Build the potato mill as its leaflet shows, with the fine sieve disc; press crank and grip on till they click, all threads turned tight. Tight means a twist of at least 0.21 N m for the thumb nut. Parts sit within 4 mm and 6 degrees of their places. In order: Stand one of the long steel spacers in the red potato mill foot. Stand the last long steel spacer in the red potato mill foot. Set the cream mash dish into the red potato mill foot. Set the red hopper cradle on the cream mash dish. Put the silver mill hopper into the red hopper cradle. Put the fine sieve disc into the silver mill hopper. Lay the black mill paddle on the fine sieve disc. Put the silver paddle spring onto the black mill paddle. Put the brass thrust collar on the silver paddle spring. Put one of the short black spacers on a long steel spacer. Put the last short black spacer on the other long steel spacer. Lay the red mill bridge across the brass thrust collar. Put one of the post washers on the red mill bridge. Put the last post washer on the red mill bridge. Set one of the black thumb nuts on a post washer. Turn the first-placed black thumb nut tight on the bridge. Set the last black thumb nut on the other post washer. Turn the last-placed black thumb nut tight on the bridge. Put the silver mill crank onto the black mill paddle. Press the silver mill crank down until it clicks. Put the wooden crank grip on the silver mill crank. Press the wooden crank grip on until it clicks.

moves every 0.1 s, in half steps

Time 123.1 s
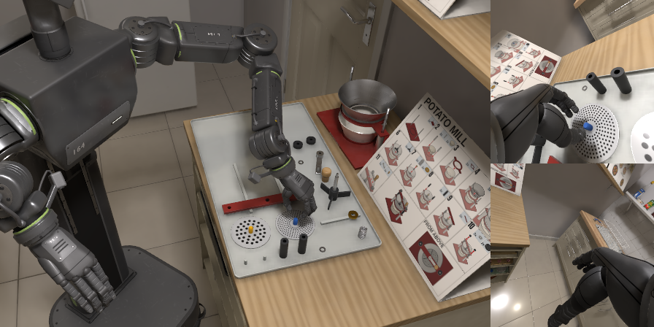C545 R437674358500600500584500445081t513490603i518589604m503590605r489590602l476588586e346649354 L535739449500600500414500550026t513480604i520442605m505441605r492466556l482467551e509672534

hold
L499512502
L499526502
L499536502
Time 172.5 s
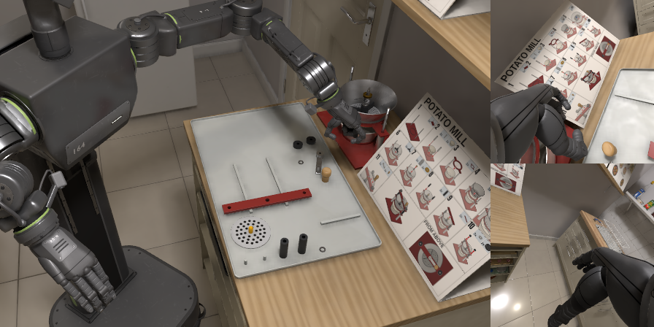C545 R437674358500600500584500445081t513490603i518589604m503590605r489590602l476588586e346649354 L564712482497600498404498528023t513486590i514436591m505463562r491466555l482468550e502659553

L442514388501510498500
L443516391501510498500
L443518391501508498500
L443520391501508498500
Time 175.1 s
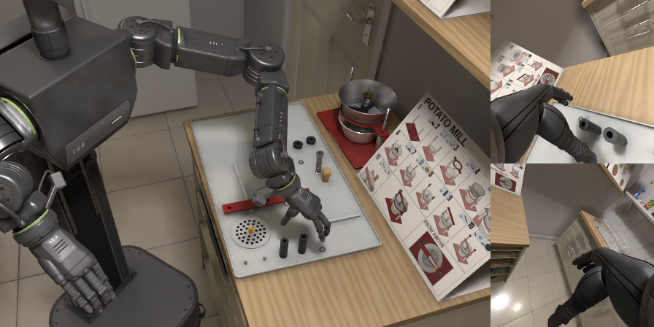C545 R437674358500600500584500445081t513490603i518589604m503590605r489590602l476588586e346649354 L536731428501600500409501541081t512511603i520411604m505411605r491467556l482468550e513671513

hold
L501504502t500498501i500505501m500502500
L501508502t500492501i500512501m500508500
L501512502t500488501i500515501m500512500
L501514502t500488501i500513500m500512500
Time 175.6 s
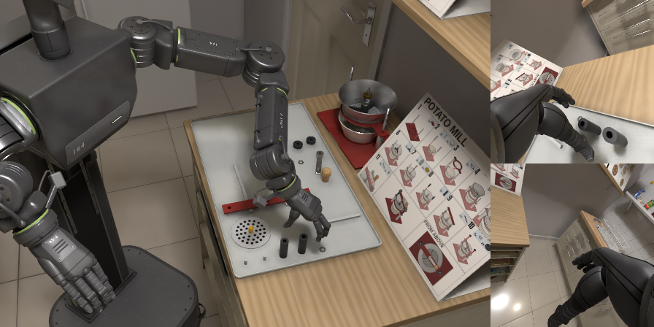C545 R437674358500600500584500445081t513490603i518589604m503590605r489590602l476588586e346649354 L537732428501600500409501541068t512503604i520424605m505420605r491467556l482468550e513672513

L501514502i500512500m500512500
L499514502i500511500m500512500
L499512502t500497498i500505500m500512500
L499512502t500492499i500504500m500505500
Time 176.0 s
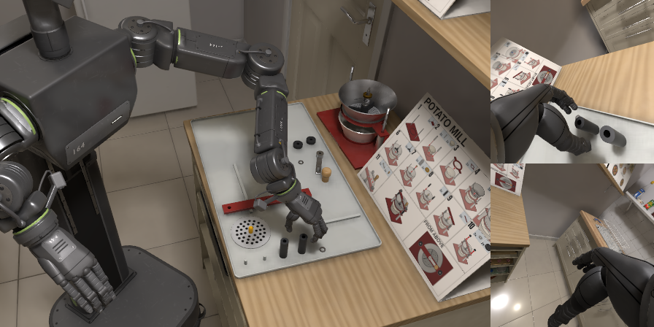C545 R437674358500600500584500445081t513490603i518589604m503590605r489590602l476588586e346649354 L537735428501600500409500541048t512495605i520435605m505434605r491467556l482468550e513673512

L499512502t500490500m500505500
L499514502t500499500m500502500
L499514504t501496500i499504500m500505499r500499499l500499499
L499512504t500496500i500501500m500501500r500499500l500499500
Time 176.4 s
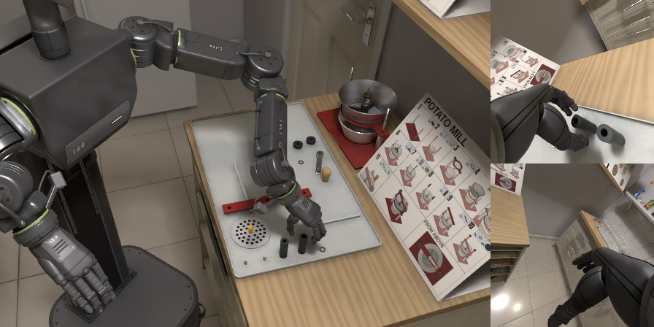C545 R437674358500600500584500445081t513490603i518589604m503590605r489590602l476588586e346649354 L537737428501600500409501541038t513489605i520439605m505438605r491466555l482467549e512675512

L499508504
Li500500499m501500500
Lt500498500i500499500m500499500r500501500
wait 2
L498500499499500502500t500494500i500505500m500506500
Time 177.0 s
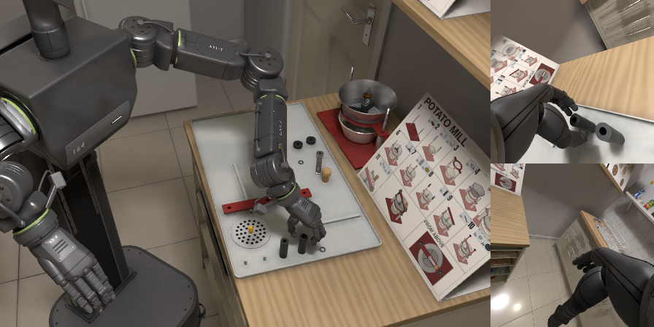C545 R437674358500600500584500445081t513490603i518589604m503590605r489590602l476588586e346649354 L537738428501600500409501541034t513484605i520437605m505437605r491467555l482467550e512675512

Lt500489500i500511500m500512500
Lt500497500i500503500m500502500
Lt501492498i499504499m500503499r500500499l500500499
Lt500497500i500504500m500504500r500499500l500501500
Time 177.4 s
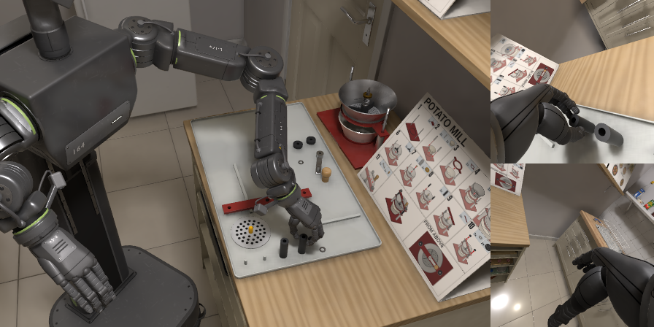C545 R437674358500600500584500445081t513490603i518589604m503590605r489590602l476588586e346649354 L537739428500600500409500541021t513477604i520444605m505444605r491467555l482467550e512675512

Li500504500m500505500
Lt499498500i500504500m500504500r500500501
Lt500495498i500501499m500501499l501500500
L499500502t501488496i499503498m500503498r500500498l501499498
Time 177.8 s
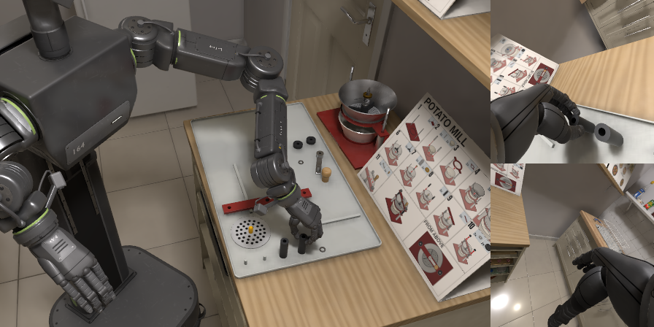C545 R437674358500600500584500445081t513490603i518589604m503590605r489590602l476588586e346649354 L537738428500600500409500541014t513475604i520448605m505447605r491466556l482468550e512675512

Lt502483494i499506498m500506497
Lt501491497i499504499m500505498l501500498
Lt501491498i499505499m500506498r500500498l501500498
Lr500500498
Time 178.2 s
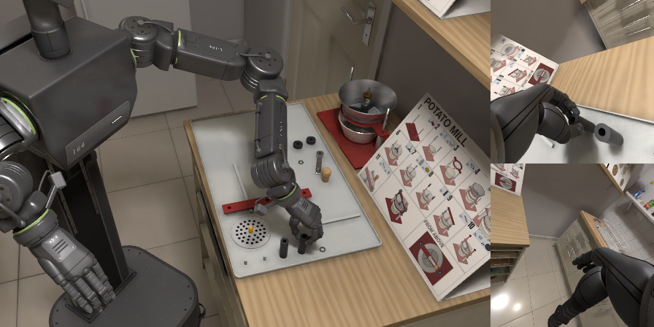C545 R437674358500600500584500445081t513490603i518589604m503590605r489590602l476588586e346649354 L537739428500600500409500541013t513472604i519448605m505447605r492466553l483467548e512676512

L499496502r500500498l500500498
L499482502
L499464504t500490497i500504499r500500498l500500498
L500448506
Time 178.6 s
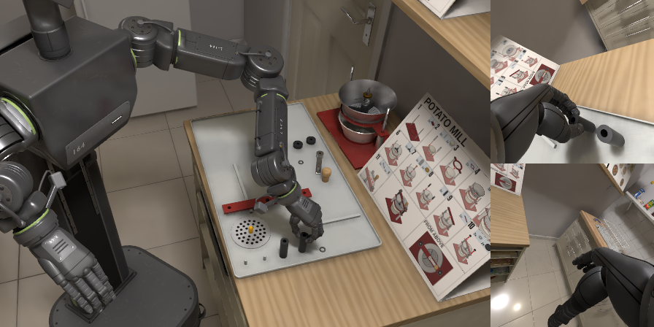C545 R437674358500600500584500445081t513490603i518589604m503590605r489590602l476588586e346649354 L537736428500600500409500541013t513473604i519448605m505447605r492466551l482467546e512674512

L505438512
L517428528498496499500r500499498l500499498e507460527
L534422549498492499500
L547422569500488500500
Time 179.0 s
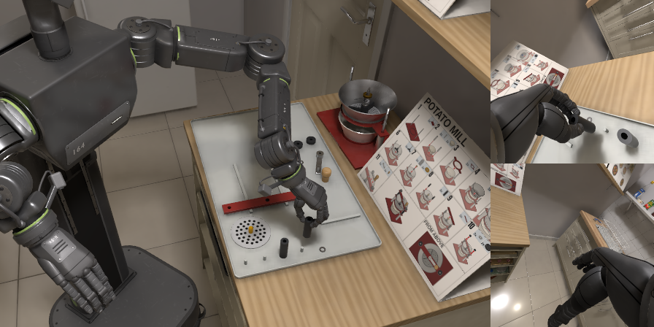C545 R437674358500600500584500445081t513490603i518589604m503590605r489590602l476588586e346649354 L540724432500600499408501539013t513473604i520448605m505447605r492466549l482466543e514668517

L556426582500486500500r500499499l500499499
L561432587500484500500r500499499
L562436590500482500500
L564440592501480498500r500499499
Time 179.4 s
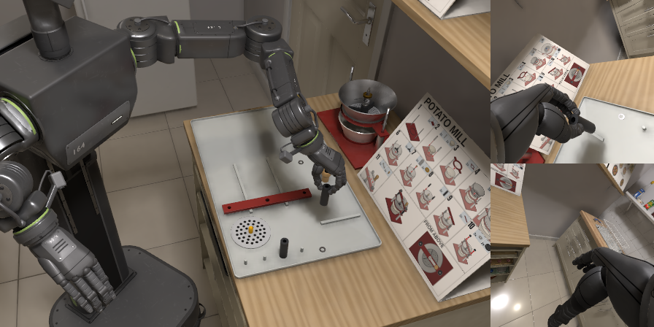C545 R437674358500600500584500445081t513490603i518589604m503590605r489590602l476588586e346649354 L551711447500600499404501529013t513473604i520448605m505447605r492465548l482465543e512662529

L566444593501480498500t501490497e486472552
L565448595499480498500e484474550
L565450595499478498500t501489496e483478545
L566452597501478498500e485482537
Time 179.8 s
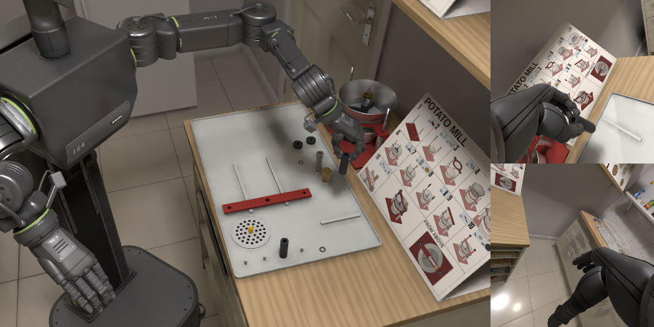C545 R437674358500600500584500445081t513490603i518589604m503590605r489590602l476588586e346649354 L564702463501600498401502517012t513473604i520448605m505447605r492464547l482465542e509658539

L566454597501478498500m499506497
L567456595501478498500
L568458598499478498500t501488496i499505498m500507497
L568462598499480498500t501486495i499506498m500508497
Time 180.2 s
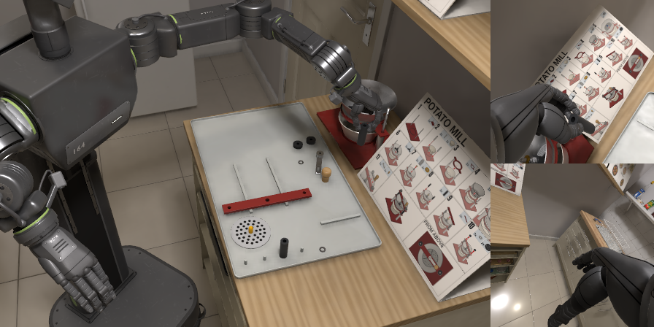C545 R437674358500600500584500445081t513490603i518589604m503590605r489590602l476588586e346649354 L576694481502600499400502503012t513472604i520448605m505447605r492464547l482465542e507655544

L568464600499480498500i499507498
L568470600501482498500t501485495m499509497
L570476600501482498500e501490496
L567488595501486498500e505492489
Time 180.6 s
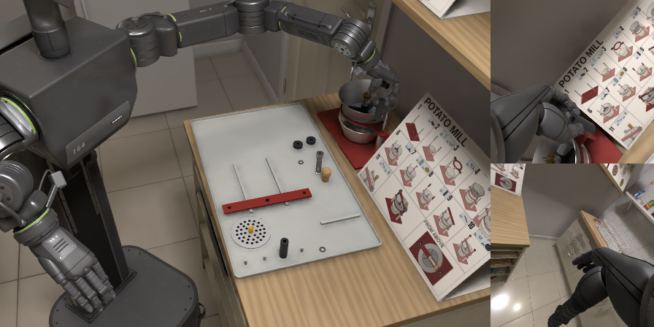C545 R437674358500600500584500445081t513490603i518589604m503590605r489590602l476588586e346649354 L590688498503600498400502492012t513472604i520448605m504447605r492464547l482465542e506654546

L562500590501488498500e506494487
L546516567
L528524541
L512522518
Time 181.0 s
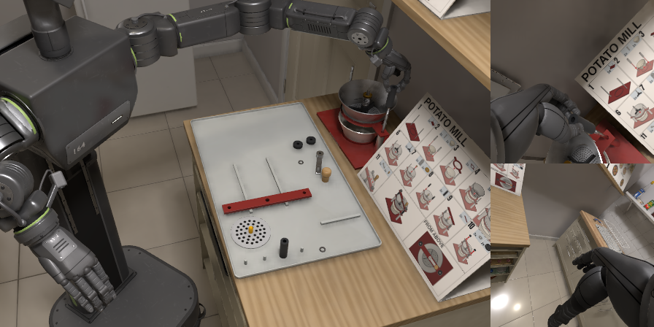C545 R437674358500600500584500445081t513490603i518589604m503590605r489590602l476588586e346649354 L599690511503600498401503486012t513472604i520448605m504447605r492464547l482465542e507654544

L502510507t501488496i499506498m501508497
Lt500490497i499504499m501506497
hold
hold
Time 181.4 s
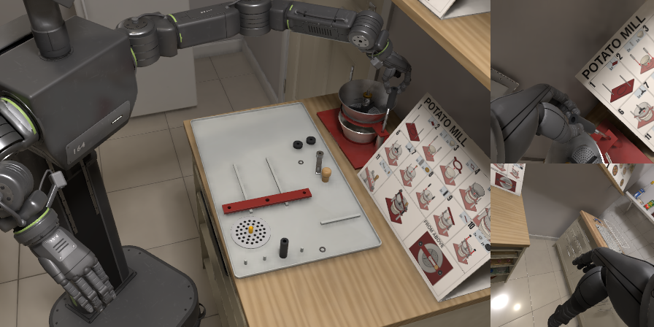C545 R437674358500600500584500445081t513490603i518589604m503590605r489590602l476588586e346649354 L600692512503600498401503486012t513473604i520448605m506447605r492464547l482465542e507654544

hold
hold
L496498499
hold
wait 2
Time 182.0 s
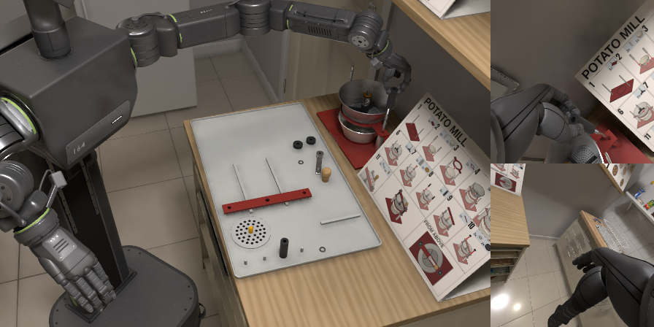C545 R437674358500600500584500445081t513490603i518589604m503590605r489590602l476588586e346649354 L600692512504600498401503486012t513473604i520448605m506447605r492464547l482465542e507654544

L498500499
L498500499499498502500
L499502498499498504500
L499504498
L498508499
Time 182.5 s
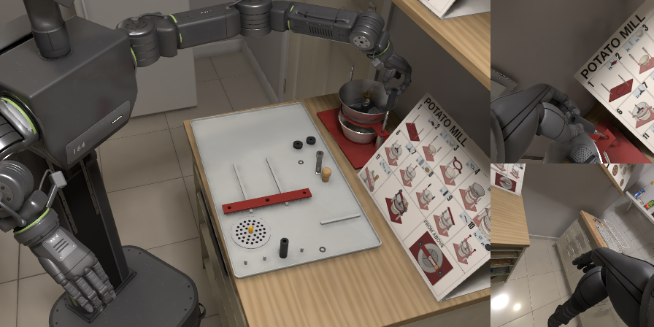C545 R437674358500600500584500445081t513490603i518589604m503590605r489590602l476588586e346649354 L600692512502600498401502486012t513473604i520448605m506447605r492464547l482465542e508654543

L498510501
L498512501
L496512501
L496510501
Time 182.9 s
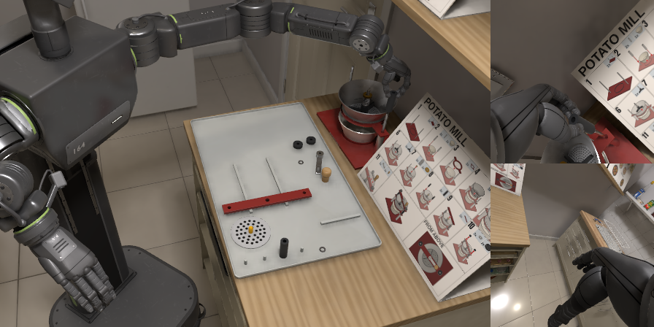C545 R437674358500600500584500445081t513490603i518589604m503590605r489590602l476588586e346649354 L600695512502600498401501486012t513473604i520448605m506447605r492464547l482465542e508655543

L498510501
L498510501
L500510500
L500510500
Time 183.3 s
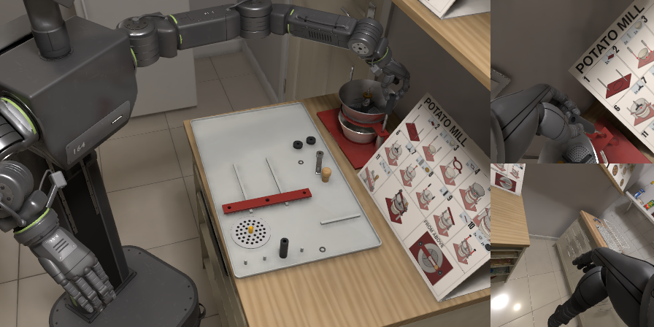C545 R437674358500600500584500445081t513490603i518589604m503590605r489590602l476588586e346649354 L600697512502600498401501486012t513473604i520448605m506447605r492464547l482465542e508656543

L498508501
L495504503
L494500500
hold
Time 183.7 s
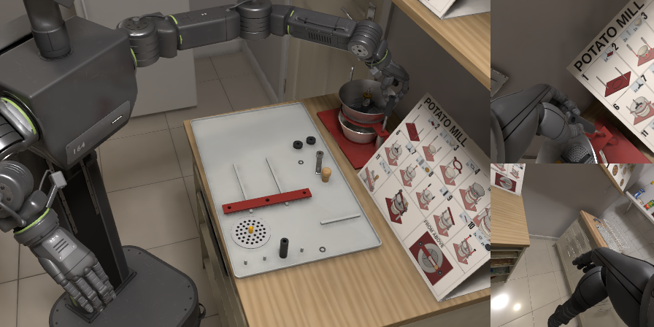C545 R437674358500600500584500445081t513490603i518589604m503590605r489590602l476588586e346649354 L600698512502600498401501486012t513473604i520448605m506447605r492464547l482465542e508656543

L499498498
L501500498
L500502500
L498504501
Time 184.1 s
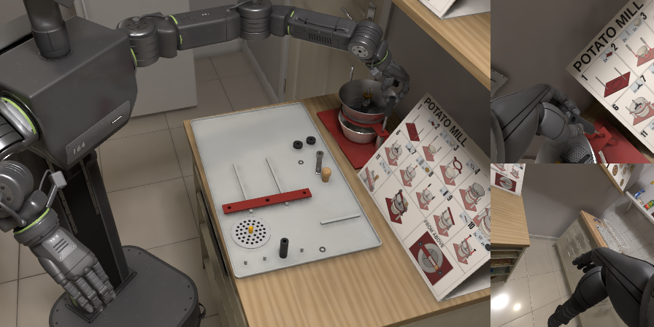C545 R437674358500600500584500445081t513490603i518589604m503590605r489590602l476588586e346649354 L600698511502600498401501486012t513473604i520448605m506447605r492464547l482465542e508657543

hold
hold
hold
L498512501
